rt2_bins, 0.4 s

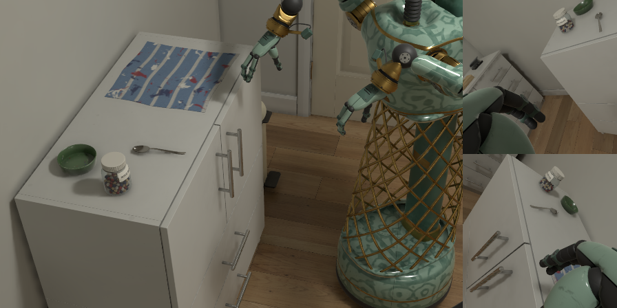R 436 -126 955, 0 0 -100, 100 0 0, 81, tips 13 -10 103, 18 89 104, 3 90 105. L 395 232 1003, 5 -14 -99, -100 -9 -4, 56, tips 13 -5 104, 18 -73 105, 4 -75 105. Camera 1270 1394 2129, -33 -69 -64, -88 46 -5

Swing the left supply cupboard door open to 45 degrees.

0 128 128 128 128 128 128 0 128 128 128 128 128 128 128 128 128 162 85 85 79 116 156 138 128 123 128 128 132 128 128 131 128
